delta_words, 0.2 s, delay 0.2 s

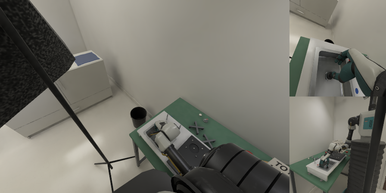R 90 704 381, -1 100 0, -21 0 98, 32, tips 15 23 124, 24 70 125, 6 71 125, -10 40 66, -21 39 59. Base. Head -30 44. Camera 1568, 0 69 72, 100 0 0

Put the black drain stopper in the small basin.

R right 1 up 5 tipaway 0 open 6t499496501i500502500m500501500r500500500l500500500 B500500500 E501500
